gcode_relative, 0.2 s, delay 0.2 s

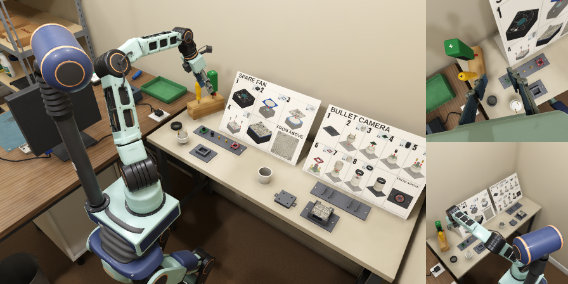R 593 138 233, 33 -13 -93, -32 -95 2, 56. Base. Camera -424 -647 1008, 61 45 -66, 58 -81 -1

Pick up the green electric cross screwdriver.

G91 G1 X25.1 Y29.8 Z13.3 A-0.6 B-3.2 C-2.4 S65.3
